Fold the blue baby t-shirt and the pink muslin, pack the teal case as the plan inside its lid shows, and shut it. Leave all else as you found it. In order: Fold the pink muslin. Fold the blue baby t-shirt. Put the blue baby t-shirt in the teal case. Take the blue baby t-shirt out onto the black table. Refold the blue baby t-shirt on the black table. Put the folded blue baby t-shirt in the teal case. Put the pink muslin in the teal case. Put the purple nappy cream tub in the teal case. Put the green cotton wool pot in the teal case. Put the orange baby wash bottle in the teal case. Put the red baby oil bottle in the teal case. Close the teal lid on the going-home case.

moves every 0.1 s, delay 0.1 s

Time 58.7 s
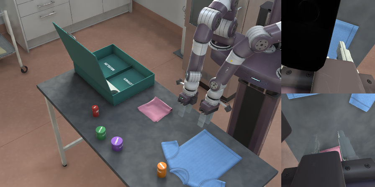C541 R557800544489599489427484433045e579677564 L580801525481596480571527565045e627684536

B512560519
B511555517
B509546514
B507538511
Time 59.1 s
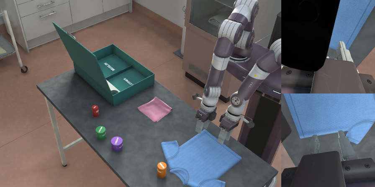C541 R575800518489599488431484429045e594677542 L599801501482596479567527569045e643684516

B506529509
B504519506
B502509503
hold
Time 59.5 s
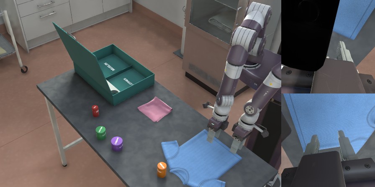C541 R583800508489599488433484428045e600677533 L607801491482596479566527570045e650684509

hold
hold
hold
hold
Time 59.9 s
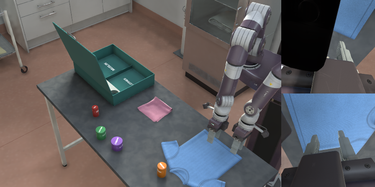C541 R582800508490599488433484428045e600677533 L607801492483596479566528570045e650684509

hold
hold
hold
R496500500500504500500 L500500503501497500500
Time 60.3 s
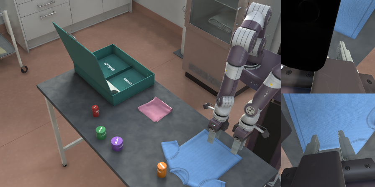C541 R583800508490599488433484428045e600677533 L607801491483596479566527570045e650684509

R492501498500508499500 L500501505502493500500
R487502496500513498500 L500502507504489500500
R483503495500516498500 L499503509505486500500
R481503495501518498500 L498504511505485500500
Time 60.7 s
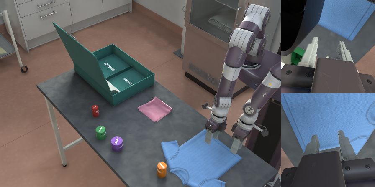C541 R578801507490599489423486438045e595678529 L606802494485597480557525579045e647684509

R481502495501518498500 L498503511505485500500
R482502495500518498500 L499503510505486500500
R482502495500517498497 L500503510506486500500
R482502494500517498500 L499503511506485500500
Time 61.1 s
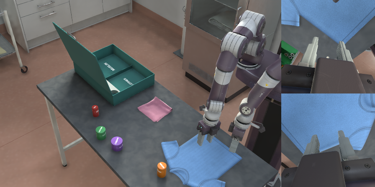C541 R570803504492599493409489460044e586679524 L605803498489598484538519590045e644685510

R481502494500518498500 L498503511505485500497
R481503494500518498500 L498503511505485500500
R482503494500517497500 L498503511505486501500
R483503495500517497500 L498503513505486500500
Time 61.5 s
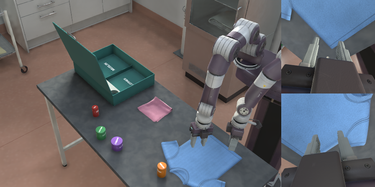C541 R562804502494600495401493485042e579681521 L604805502492599490517512598042e641686511

R484503495501517498500 L496503515505486500500
R484503495501518499500 L495504517504485500500
R484504495500518499500 L493505518503485500500
R485505495500518499500 L492505520503485500500
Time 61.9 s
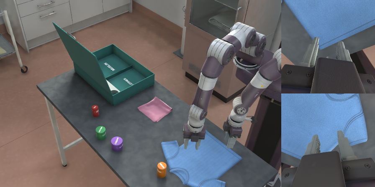C541 R554806500497600497401497511042e575685521 L602807508494600494496506600042e639689514

R485505495500517500500 L492505522502485499500
R485505495500517500500e492511498 L490505522502486499500
R486505495500518500500e492511498 L490505523502486500500
R486505495501518499500e492512498 L490505523502486500500
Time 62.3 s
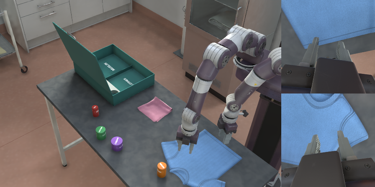C541 R547809497497600498407498536042e571690521 L597809517497600495474504597042e636693519

R486505495500518499500 L491506524502485499500
R485505494500517500500 L490505524502485499500
R486506495500517500500 L490506524502485500500
R486505495500518499500 L490505523503486500500
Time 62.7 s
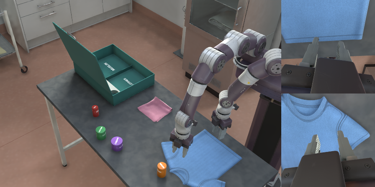C541 R541811495499600500419499559042e568696521 L592812527499600497454502589042e634699525

R487504495500517499500 L491505522503486500500
R490504496500513500500 L493504518502489500500
R493503497500510500500 L495503513501492500500
hold
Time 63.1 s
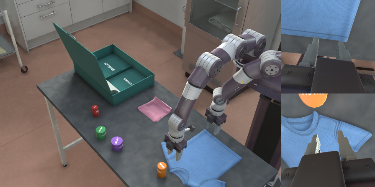C541 R535814493500600500434500575042e567701522 L588815536500600499438501579042e632703528

R500499499 L500499502
R501498499500500501500
hold
hold
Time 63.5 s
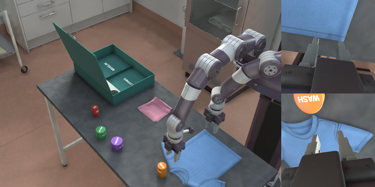C541 R535814493500600500437500577042e567701521 L588815536500600500437500577042e632703528

R501504500 L502504500
R501509499 L502509499
R500514499 L502515499
R500517498 L501518498
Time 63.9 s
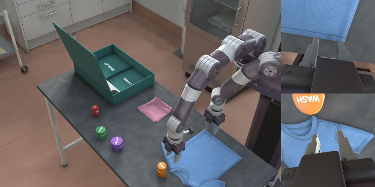C541 R535817492500600500437500577042e567705521 L588818536500600500437500577042e631707528

R500519498 L501520499
R501519499 L502520499
R502516500 L501516500
R502510500 L501510500
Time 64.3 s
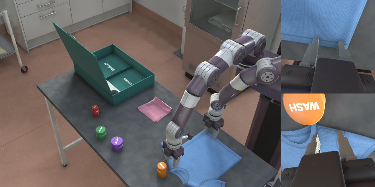C541 R534825492500600500437500577042e567714521 L588827536501600500437501577042e631714528

R501504500 L501504500
hold
hold
R501502501500500500494 L502502500500500500494
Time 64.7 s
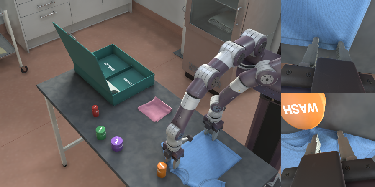C541 R534826492500600500436500577042e567715521 L588828536500600500437500577042e630715528

hold
hold
hold
R502502501501500500494 L502502499500500500494
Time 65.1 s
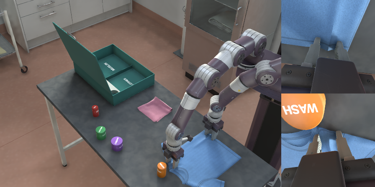C541 R534826492500600499436500577036e567715521 L588828536500600500437500578036e630715528

hold
R502502501500500500493 L502502500500500500493
hold
R502502501500500500494 L502502500500499500494
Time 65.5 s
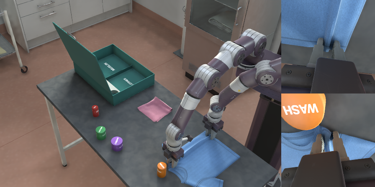C541 R534826492500600499436500577023e567715521 L588828536500600500437500578023e630715528

hold
L502502499500500500500
R502502501501500500494 L502502499500500500494
hold
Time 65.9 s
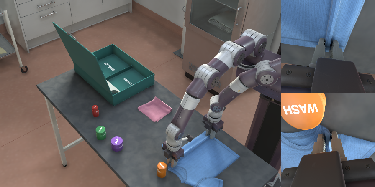C541 R534826492500600499436500577012e567715521 L588828536500600500437500577012e630715528

hold
hold
R502502501500500500495 L503502500500500500495
hold
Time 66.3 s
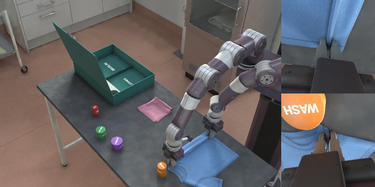C541 R534826492500600500436500577006e567715521 L588828536500600500436500577006e630715528

hold
hold
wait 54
R503497499 L504496498
R504491497 L506490496
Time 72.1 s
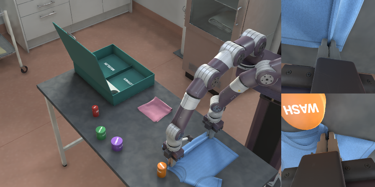C541 R535826492500600500436500577005e567715521 L588827535500600500436500577006e631714528

R505483494500500500495 L507482494
R508476492 L509477493
R510475491 L510475491
R511476489 L511477490
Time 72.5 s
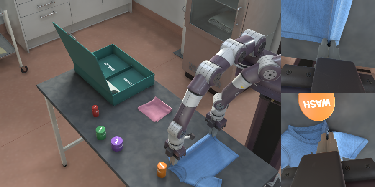C541 R537818488500600500436500577004e568706519 L591819532499600500436500577006e632704526

R511478488 L512479488
R511479487 L512479486
R512480486 L513480486
R512479486 L513480486
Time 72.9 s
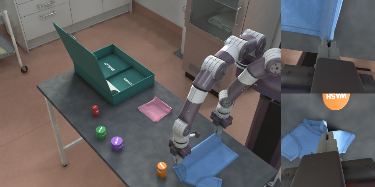C541 R541809483500600500436500577004e572699516 L596810527499600500436499577006e635694523

R513479486 L513480486
R513479486 L513479486
R513480486 L513480486
R512479486 L513480486
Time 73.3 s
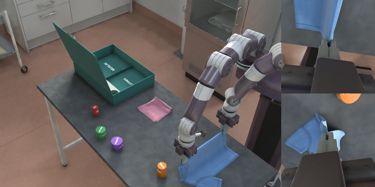C541 R546801477500600500436500577004e576692514 L600802521499600500436499577006e639685519

R513480486 L513480486e513483491
R512480487 L512481486
R510484490 L511484489
R507488492 L508489493
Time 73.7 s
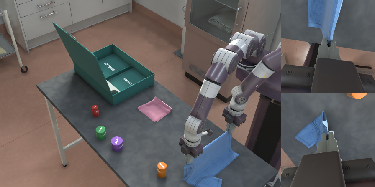C541 R551793471500600500436500577004e580687512 L605794515499600500436499577006e644678515

R504494496 L505494497
L502498499
hold
hold
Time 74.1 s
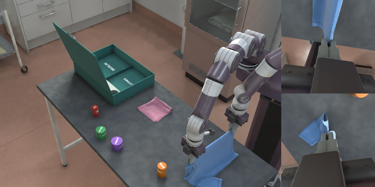C541 R552792470500600500436500577004e581687512 L606793515500600500436500577006e645677515

hold
hold
hold
hold
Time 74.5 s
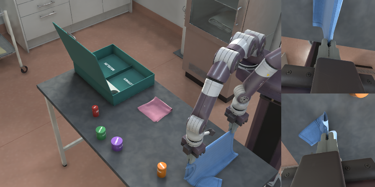C541 R552792470500600500436500577004e581687512 L606793515500600500436500577006e645677515

hold
hold
hold
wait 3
Re500502500 Le491495500
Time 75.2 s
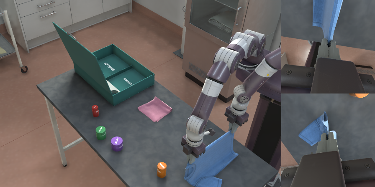C541 R552792470500600500436500577004e581687512 L606793515500600500436500577006e645677515

hold
hold
hold
R499502503500500501500 L499502503
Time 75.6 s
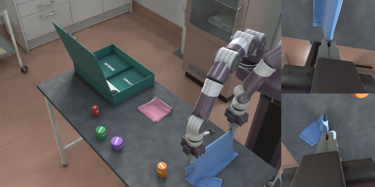C541 R551792470500600500436500577004e581687512 L606793515500600500436500577006e643675515

R497506507 L496506507
R494511510 L493511510
R491513512499500499500 L491513512499500500500
R491514513497500498500 L491515512498500499500
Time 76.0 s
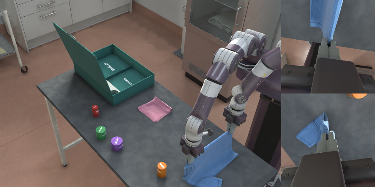C541 R549796473500600500436500577004e578690513 L604797517500600500436500577006e640680517

R492515512496500497500 L492515513498500499500
R492515512496500497500 L492515512498500499500
R492515511495500497500 L493515512497500498500
R493515511495500497500 L492515511497500498500
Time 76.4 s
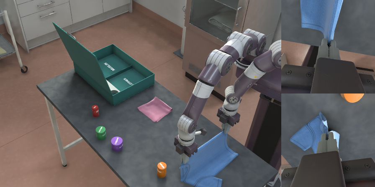C541 R545802478505600495436507577004e573694517 L599803522503600496436505577006e635688522

R492514511495500497500 L492515511498500498500
R492514512495500497500 L492514511498500499500
R493515511495501496500 L492514512498501499500
R493515511496501496500 L493515512497500499500
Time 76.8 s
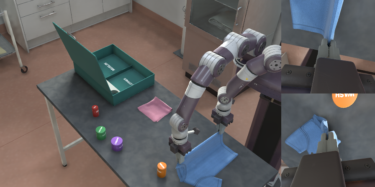C541 R541809483510599488437516576004e568700521 L595810527506600492437510577006e632697526

R492514511496500497500 L493515512497500498500
R492514512495500497500 L492515511498500498500
R492514512495500497500 L491514512498500499500e483515512
R491513512495500497500 L491513512498500499500
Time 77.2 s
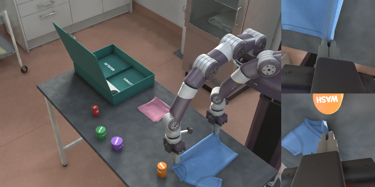C541 R537816488515597481438524575004e563707527 L592817532510599489437515576006e628705531

R491513513496500497500 L492513513498500499500
R492513513496500497500 L491513513498500499500
R492512512496500498500 L492513513498500499500
R493509510497500498500 L493510510499500499500
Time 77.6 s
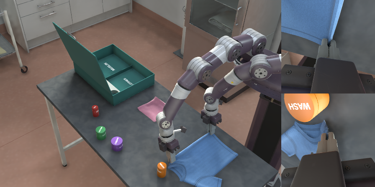C541 R533822493520595476440531573004e559715533 L587823537512598485437519576006e626716535

R495506507498500499500 L496506507499500499500
R499503504 L498503503e499508503
hold
hold
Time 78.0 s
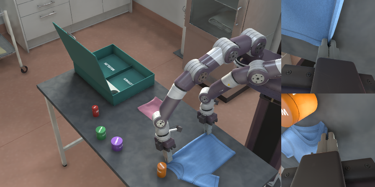C541 R531825496521594474440534572004e558718535 L585826540514598484438521575006e625720536

hold
R501499500500500499500
hold
R501499501500500500516 L501499501500500501514
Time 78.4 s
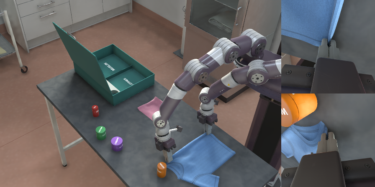C541 R531824495522594474440534573004e558719535 L585826540514598484438521575006e625720536

R500498503 L500498503502500502500
R498497505500500500521 L498497505504500504510
R495496507 L496496506506500505500
R494493508500500500508 L495493507506500505508
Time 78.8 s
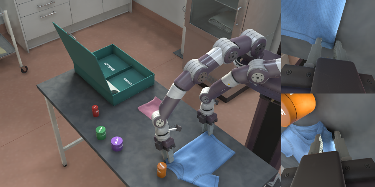C541 R530824497522594474440534573029e557718536 L584825541510599487437516576030e625717535

R496486507 L496486507506500504500
R498481505 L497481505505501504500
R500486502 L500486503503500503500
L502494501
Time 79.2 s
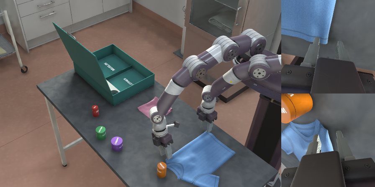C541 R528819499522594473440534573037e556713537 L582820543503600495437506577038e625709535

hold
hold
R505493498502500502503 L504495496
R509487495504500504505 L508489491501500501504
